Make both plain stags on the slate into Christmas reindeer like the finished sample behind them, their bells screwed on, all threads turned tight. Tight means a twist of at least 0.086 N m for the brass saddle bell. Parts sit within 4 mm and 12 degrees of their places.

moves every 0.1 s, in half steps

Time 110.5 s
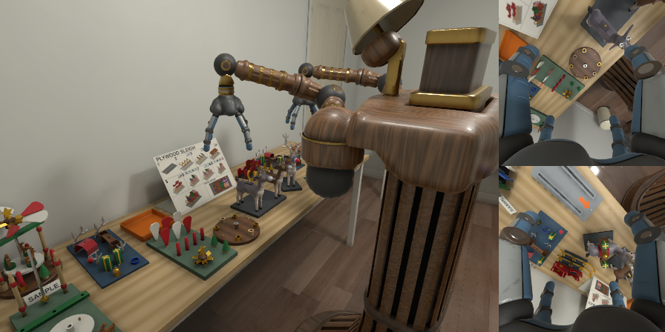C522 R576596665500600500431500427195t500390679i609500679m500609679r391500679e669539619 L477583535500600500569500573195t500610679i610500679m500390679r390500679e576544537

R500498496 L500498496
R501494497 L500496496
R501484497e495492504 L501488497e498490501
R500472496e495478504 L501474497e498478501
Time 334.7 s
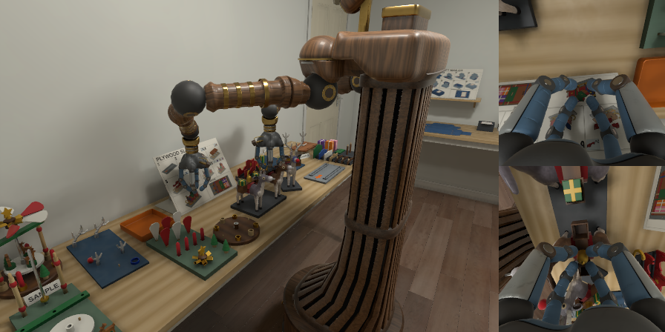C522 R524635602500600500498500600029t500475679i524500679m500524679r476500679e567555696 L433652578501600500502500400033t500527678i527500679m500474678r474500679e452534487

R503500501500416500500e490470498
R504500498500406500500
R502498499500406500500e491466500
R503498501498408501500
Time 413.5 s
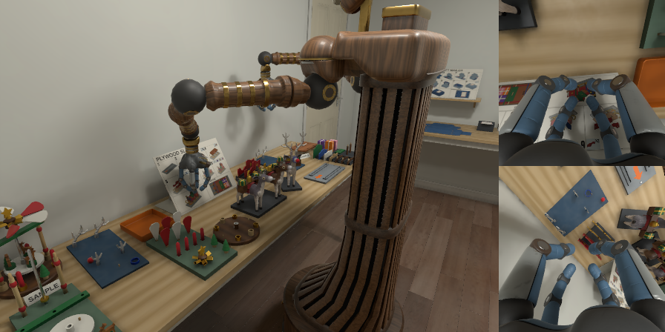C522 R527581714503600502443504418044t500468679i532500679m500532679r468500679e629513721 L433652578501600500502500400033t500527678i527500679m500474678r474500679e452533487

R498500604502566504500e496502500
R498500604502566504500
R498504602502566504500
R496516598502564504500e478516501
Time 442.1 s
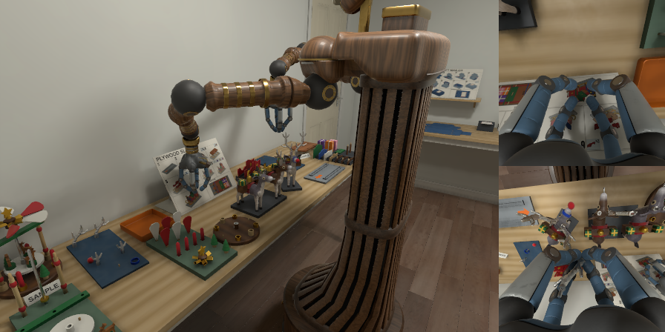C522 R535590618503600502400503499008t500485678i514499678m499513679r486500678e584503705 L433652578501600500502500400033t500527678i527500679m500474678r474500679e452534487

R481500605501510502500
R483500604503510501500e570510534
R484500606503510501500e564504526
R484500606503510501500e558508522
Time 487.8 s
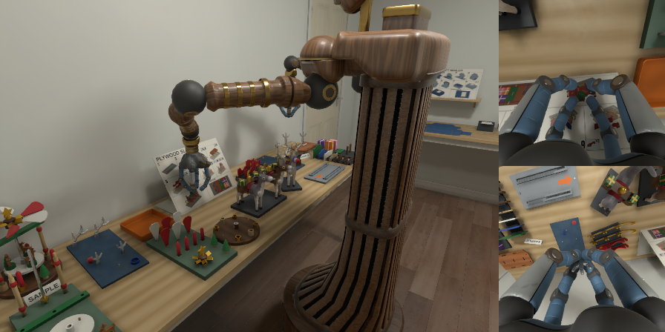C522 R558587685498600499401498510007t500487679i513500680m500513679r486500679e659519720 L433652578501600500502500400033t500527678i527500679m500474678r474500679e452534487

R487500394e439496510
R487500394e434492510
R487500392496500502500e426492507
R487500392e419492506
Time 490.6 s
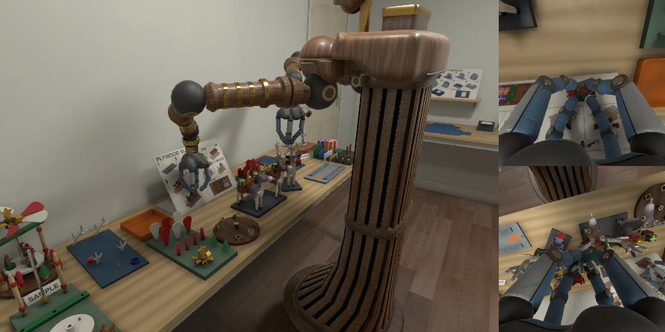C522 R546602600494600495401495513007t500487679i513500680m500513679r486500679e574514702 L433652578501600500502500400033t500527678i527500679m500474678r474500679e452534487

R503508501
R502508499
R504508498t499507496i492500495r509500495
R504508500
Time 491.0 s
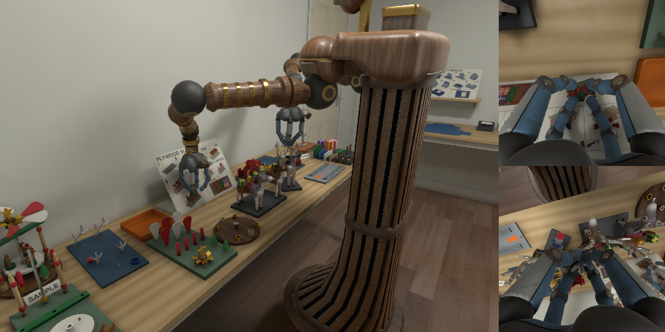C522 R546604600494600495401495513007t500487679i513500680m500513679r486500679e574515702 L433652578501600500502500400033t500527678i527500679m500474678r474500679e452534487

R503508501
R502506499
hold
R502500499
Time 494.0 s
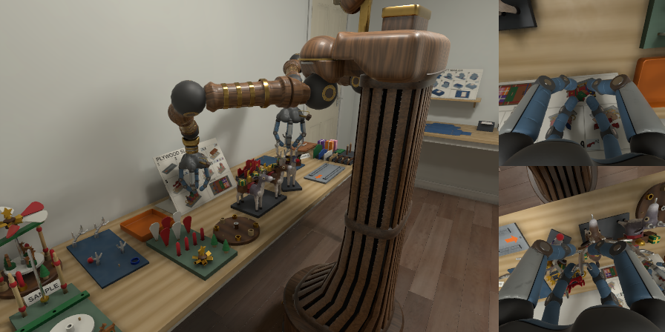C522 R546605600494600495401495513039t500470679i529500679m500529679r470500679e574516702 L433652578501600500502500400033t500527678i527500679m500474678r474500679e452534487

R505452502e515468504
R505428511e530454508
R505414522e548454518
R505418546499498498500e570466528
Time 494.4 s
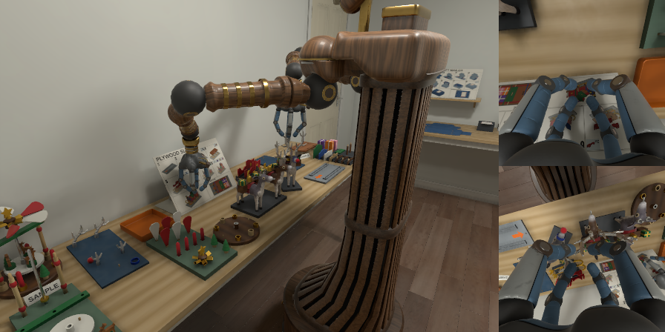C522 R546591602494600495401494513040t500470679i529500679m500529679r470500679e580507704 L433652578501600500502500400033t500527678i527500679m500474678r474500679e452534487

R506434572501496497500
R506460592
R505484603502496499500
R504496608501496497500
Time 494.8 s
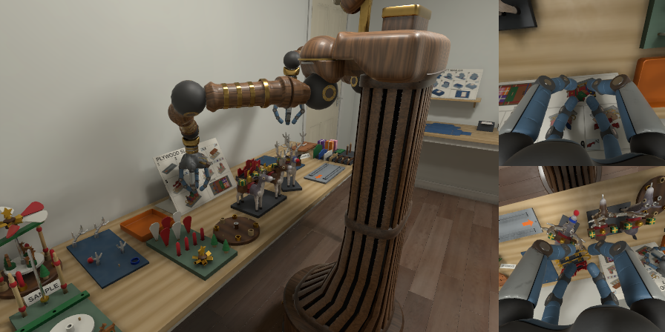C522 R547581621495600496401495510040t500470679i529500679m500529679r470500679e602507714 L433652578501600500502500400033t500527678i527500679m500474678r474500679e452534487

R503498608502496499500e602526533
R504500608502496499500e599524526
R504500608504496498500e590526521
R504502608504496498500e581524514
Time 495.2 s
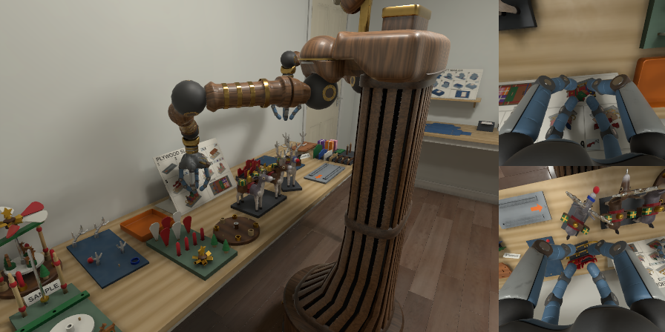C522 R547581644496600496400496506040t500470679i529500679m500529679r470500679e624513720 L433652578501600500502500400033t500527678i527500679m500474678r474500679e452534487

R504502608502496499500e573520507
R504500608502496499500e568518505
R504500608504496498500e556520503
R504500608e548516500
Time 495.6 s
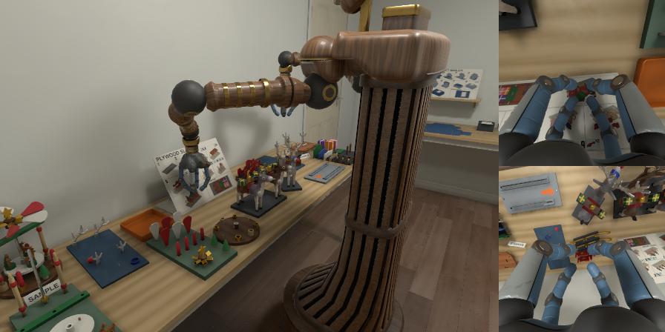C522 R548581668497600496400498503040t500470679i529500679m500529679r470500679e640517722 L433652578501600500502500400033t500527678i527500679m500474678r474500679e452534487

R502500607504496500500e541514499
R502500607e537512499
R504502606502496499500e528510498
R504502608502496499500e519508498
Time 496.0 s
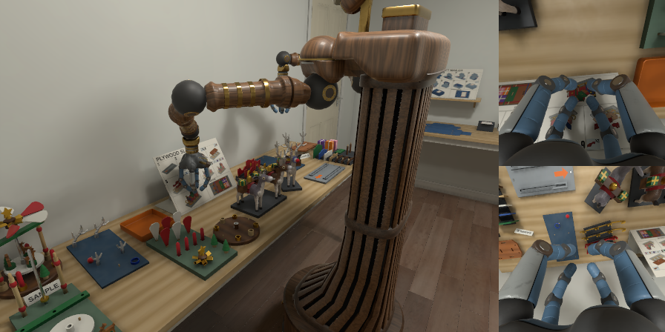C522 R548581689498600496400498501040t500470679i529500679m500529679r470500679e650520721 L433652578501600500502500400033t500527678i527500679m500474678r474500679e452534487

R504500608504496498500
R504500606504496500500
R504500606504496500500
R504500606504496498500e494498501
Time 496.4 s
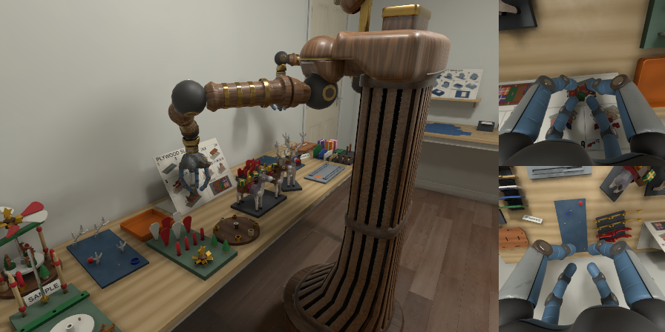C522 R548581715499600497400498497040t500470679i529500679m500529679r470500679e653523721 L433652578501600500502500400033t500527678i527500679m500474678r474500679e452534487

R503500604504496498500
R501500605504496498500
R502500607504496500500
R502500607504496500500e473498503
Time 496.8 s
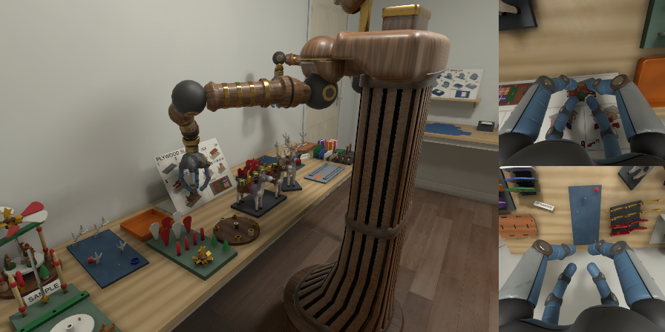C522 R548581739500600498400500493040t500470679i529500679m500529679r470500679e651523722 L433652578501600500502500400033t500527678i527500679m500474678r474500679e452534487

R503504604504496498500e469500503
R502520598e465512505
R503542589504498500500e463520506
R502568567504498500500e469532505
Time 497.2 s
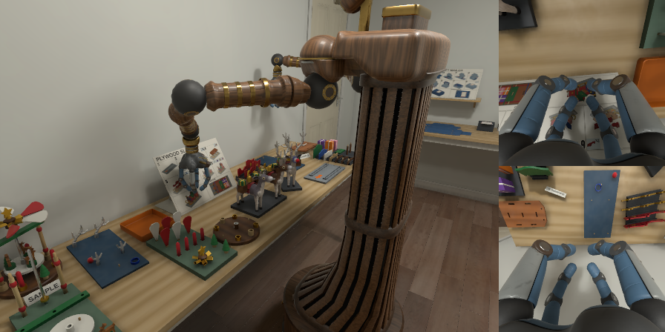C522 R549586761500600498400500491040t500470679i529500679m500529679r470500679e645525722 L433652578501600500502500400033t500527678i527500679m500474678r474500679e452534487

R501590541504498500500e480550505
R501600517e486556504
R501608502
R501608497
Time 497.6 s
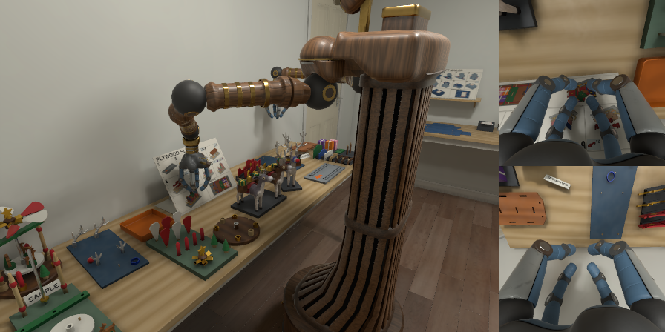C522 R549608767501600499401501490040t500470679i529500679m500529679r470500679e644536723 L433652578501600500502500400033t500527678i527500679m500474678r474500679e453534487

R501604497e490554498
R501606497e486550498
R500604496e480558496
R500598496e480560494
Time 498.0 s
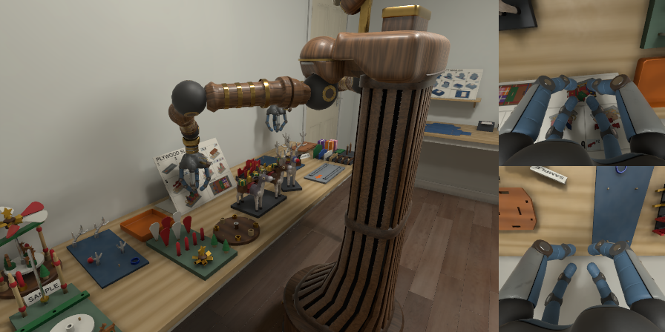C522 R549628767501600499401501490040t500470679i529500679m500529679r470500679e642549722 L433652578501600500502500400033t500527678i527500679m500474678r474500679e453534487

R501590497e481550493
R503574497e482540495
R504552498
R501526497
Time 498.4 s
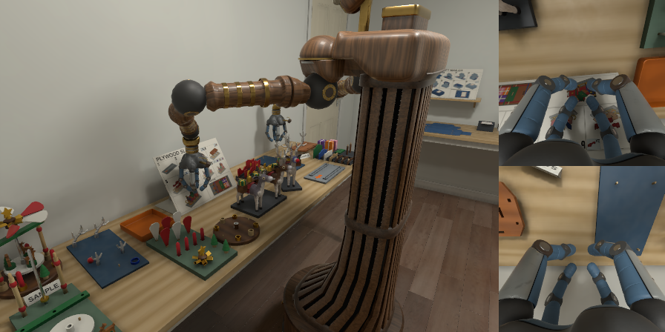C522 R549648767501600500401501490040t500470679i529500679m500529679r470500679e641557721 L433652578501600500502500400033t500527678i527500679m500474678r474500679e452534487

R501508497
R502498499
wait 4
R501496497
hold
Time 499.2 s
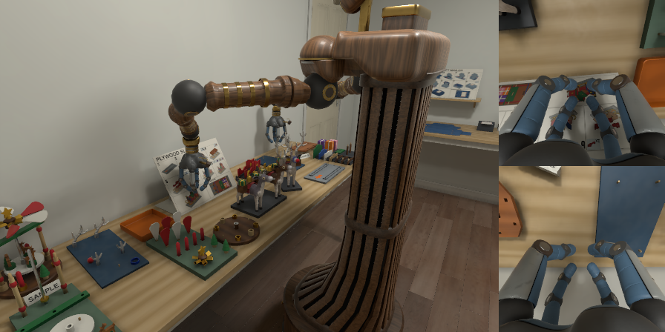C522 R549649767500600500401500490040t500470679i529500679m500529679r470500679e641558720 L433652578501600500502500400033t500527678i527500679m500474678r474500679e452534487

R501496497
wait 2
Ri501500500m500501500
Rt500489503i517500505m500512503r484500505
Rt500467506i556500507m500537507r449500508
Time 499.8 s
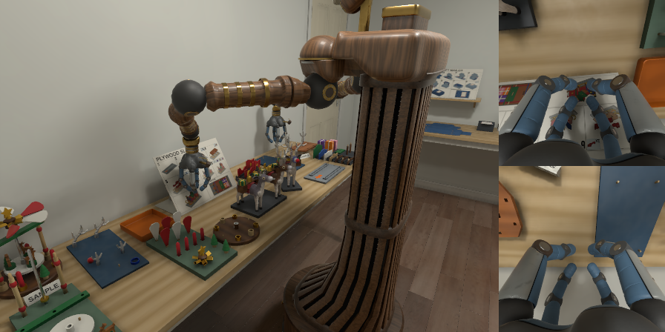C522 R549649767500600500401500490040t500470679i530500679m500530679r470500679e641558720 L433652578501600500502500400033t500527678i527500679m500474678r474500679e452534487

Rt500440505i582500497m500556505r406500492
Rt500438499i595500475m500559499r407500478
Rt500456494m500549493r438500476
Rt500476493
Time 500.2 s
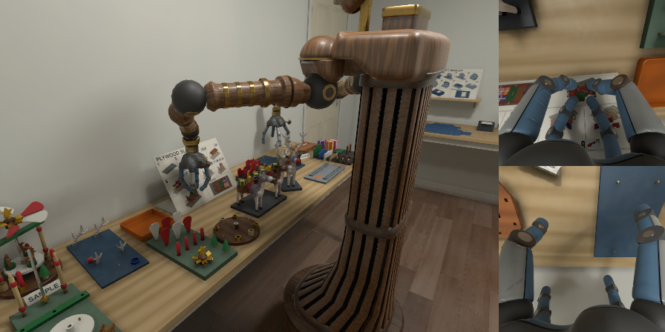C522 R549649767500600500401500490176t500400683i632500669m500596683r369500669e641558720 L433652578501600500502500400033t500527678i527500679m500474678r474500679e452534487

Rt500488496i514500489r486500489
hold
hold
Rt500501500 B500501500
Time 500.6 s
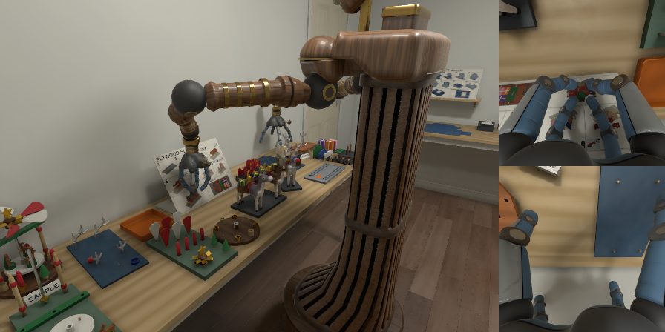C522 R549649767500600500401500490195t500388679i645500658m500610679r355500659e641558720 L433652578501600500502500400033t500527678i527500679m500474678r474500679e452534487

Rt500502500i501500499r499500499 B500508500
B500519500
B499530500
B499541500
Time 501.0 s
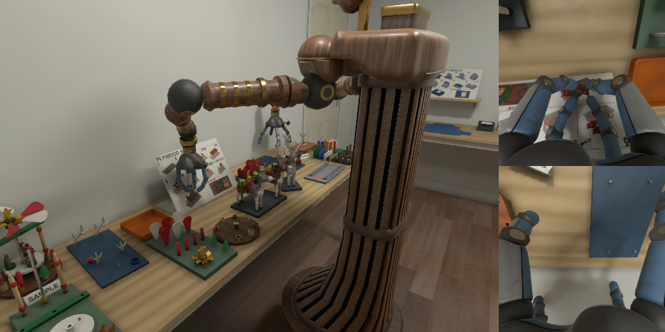C522 R545650762500600499401500490195t500390679i646500657m500610679r355500658e636558715 L429651573500600499502499400033t500527678i527500679m500474678r474500679e448534481

B499550501
B499556500
B499560500
B499563500
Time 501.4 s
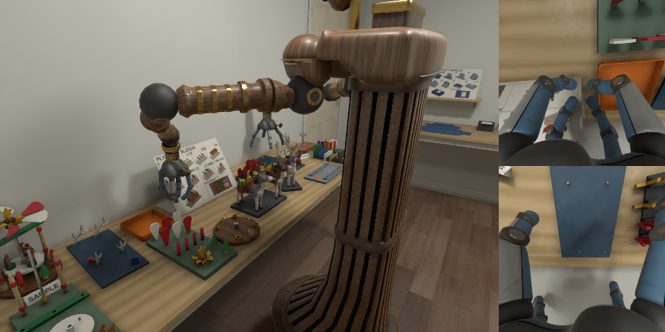C522 R529649742500600500401500490195t500390679i646500657m500610679r354500658e621558696 L414652553501600500502500400033t500527678i527500679m500474678r474500679e433534462

B499564501
B499562501
B499558500
B499552500
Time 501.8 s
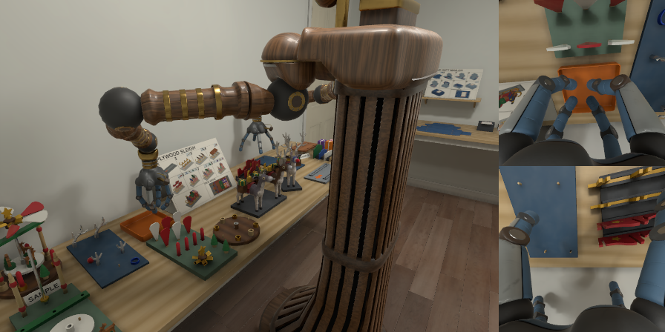C522 R512649720501600500401501490195t500390679i646500657m500610679r354500658e604558674 L396652531501600500502500400033t500527678i527500679m500474678r474500679e416534440

B499544501
B499535501
B500524500
B500512500
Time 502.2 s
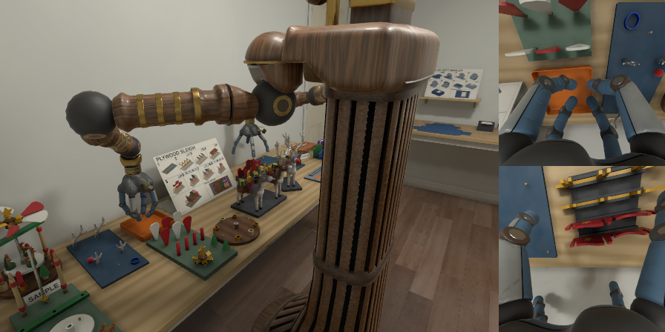C522 R501649707501600500401501489195t500390679i646500657m500610679r354500658e594558661 L386652518501600500502500400033t500527678i527500679m500474678r474500679e406534427

hold
hold
hold
hold
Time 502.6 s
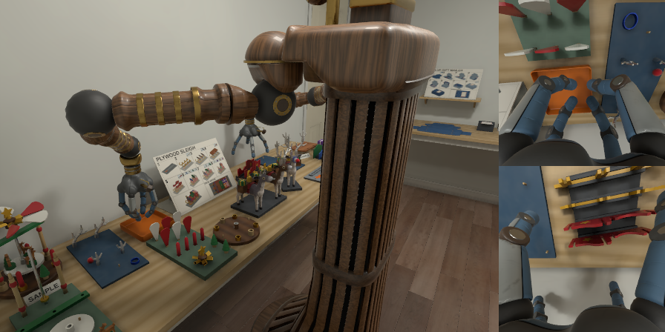C522 R502649707500600500401500489195t500390679i646500657m500610679r354500658e593558661 L387651518501600500502500400033t500527678i527500679m500474678r474500679e406534426

hold
L483492497
L463486497
L440490498
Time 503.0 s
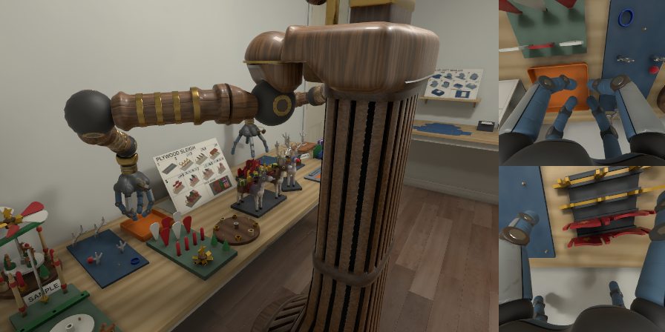C522 R501649706500600500401500489195t500390679i646500657m500610679r354500658e593558661 L382650517501600500502500400033t500527678i527500679m500474678r474500679e406534426

L422496498
L409498497e492512532
L404498497
L403498498
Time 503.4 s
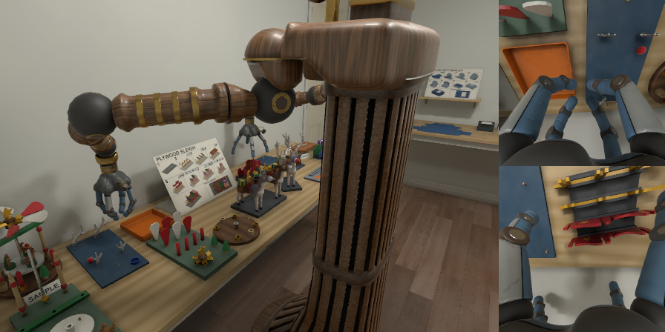C522 R501649707500600500401500489195t500390679i646500657m500610679r354500658e593557660 L366650517501600500502500400033t500527678i527500679m500474678r474500679e405536431

L405502494
L411500496
L420504497e492524552
L446518498
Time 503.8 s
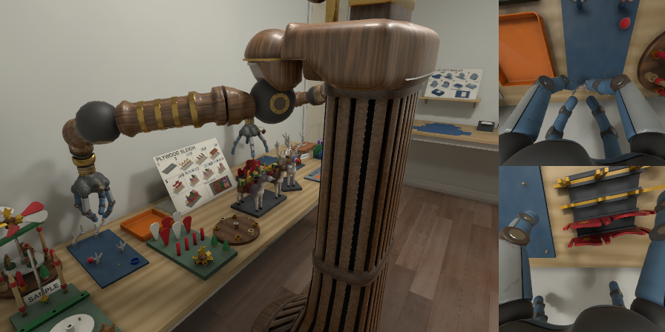C522 R501649706500600500401500489195t500390679i646500657m500610679r354500658e593558661 L343651517502600500502500400033t500527678i527500679m500474678r474500679e403542440

L473526499
L491518500
L499508498
hold
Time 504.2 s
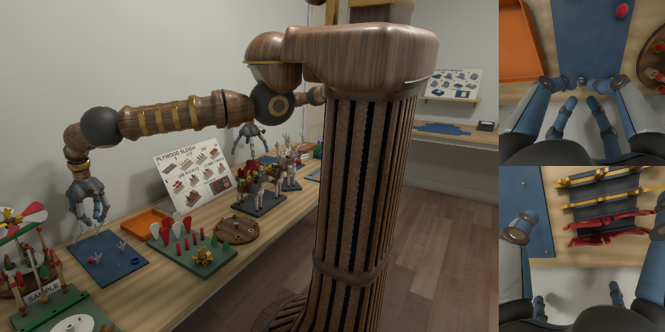C522 R501649707500600500401500489195t500390679i646500657m500610679r354500658e594558661 L339655516501600500502500400033t500527678i527500679m500474678r474500679e403546443

L504498498501500502500
hold
hold
hold
hold
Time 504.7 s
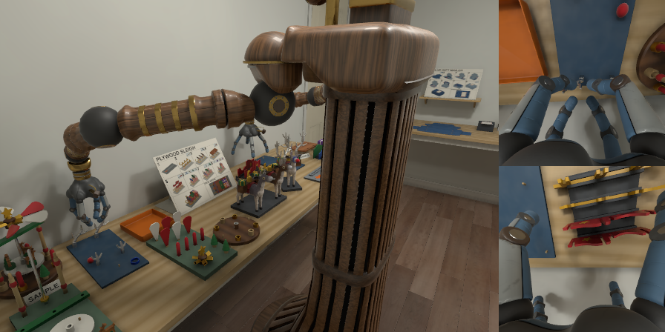C522 R501649707500600500401500489195t500390679i646500657m500610679r354500658e594558661 L339655517500600500502500400033t500527678i527500679m500474678r474500679e403545443

Rt500506500m500494499 L503522501
Rt500512500m500489499 L503546501501500502500
Rt500512500m500489499 L503560501e502540528
Rt500509500m500489500 L500560500e503538531
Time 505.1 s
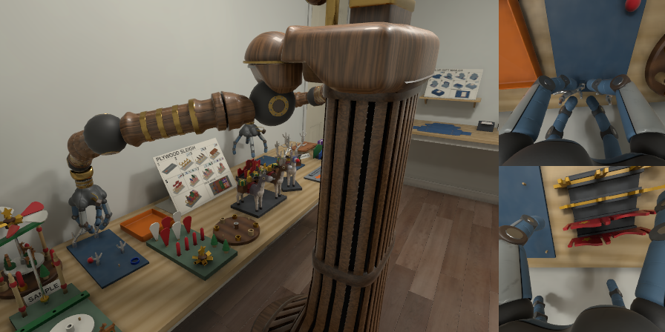C522 R501649707500600500401500489179t500401679i646500657m500599679r354500658e593558661 L339664517500600500502500400033t500527678i527500679m500474678r474500679e404551445

Rt500506500m500488500 L502548499
Rt500505500m500488500 L504534498
Rt500505500m500488500 L502516499
Rt500507500m500488500 L502506499
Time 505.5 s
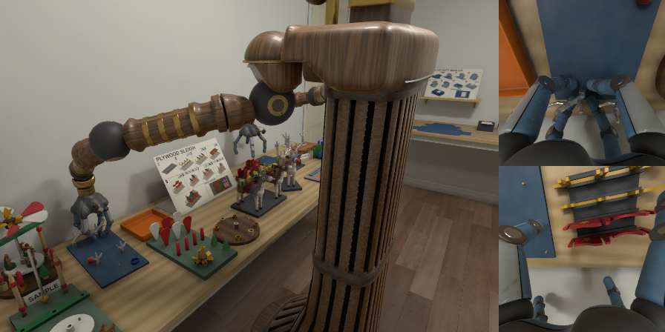C522 R501649706500600500401500489157t500409679i646500657m500585679r354500658e593558661 L339672517500600500503500400033t500527678i527500679m500474678r474500679e404556448

Rt500508500m500488500
Rt500508500m500488500
Rt500508500m500488500
Rt500508500m500488500
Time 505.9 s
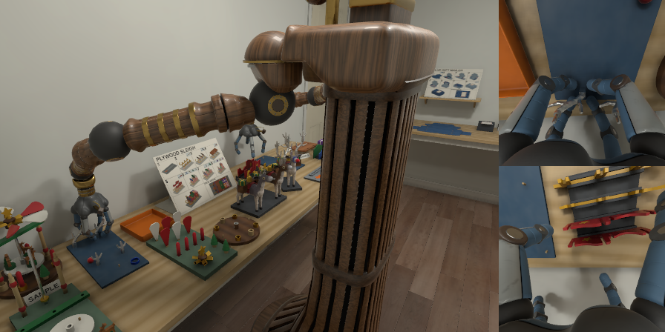C522 R501649707500600500401500489133t500418679i646500657m500571679r354500658e593558661 L339672517500600500502500400033t500527678i527500679m500474678r474500679e404556448

Rt500508500m500488500
Rt500509500m500488500
Rt500508500m500488500
Rt500511500m500488500
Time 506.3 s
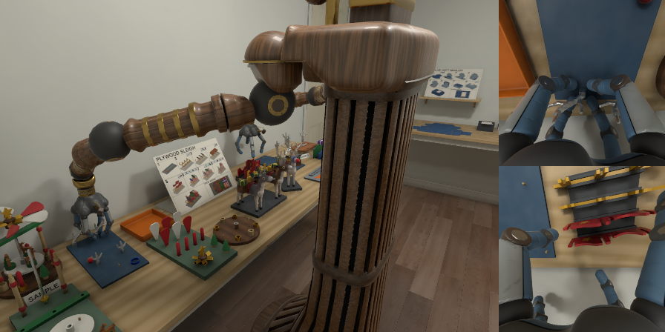C522 R501649707500600500401500489105t500430679i646500657m500555679r354500658e593558661 L339672517500600500502500400033t500527678i527500679m500474678r474500679e404556448

Rt500512500m500488499
Rt500512500m500488494
Rt500512500m500488490
Rt500513500m500489487
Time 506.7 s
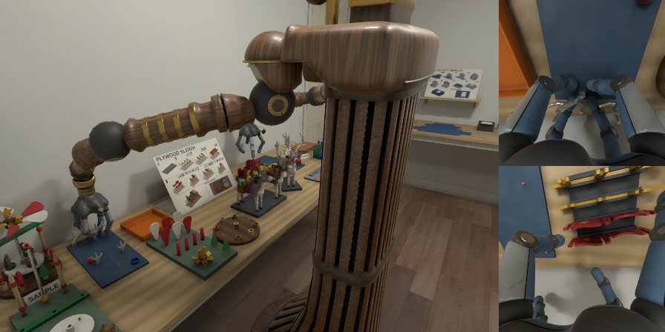C522 R501649707500600500401500489074t500446679i646500657m500540671r354500658e593558661 L339672517500600500502500400033t500527678i527500679m500474678r474500679e404556448

Rt500513497m500488490
Rt500513492m500496494
Rt500511488m500496497
Rt500512487m500497499
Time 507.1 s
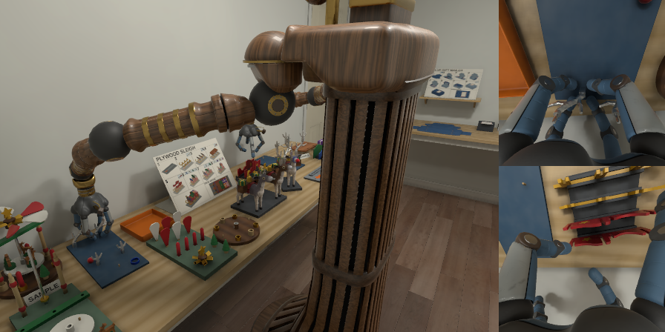C522 R501649707500600500401500489052t500461671i646500657m500532663r354500658e593558661 L339672517500600500502500400033t500527678i527500679m500474678r474500679e404556448

Rt500509492m500498499
Rt500503501i498500502m500496498r502500502
Rt500495504i501500500m500499500r499500500
Rt500499499
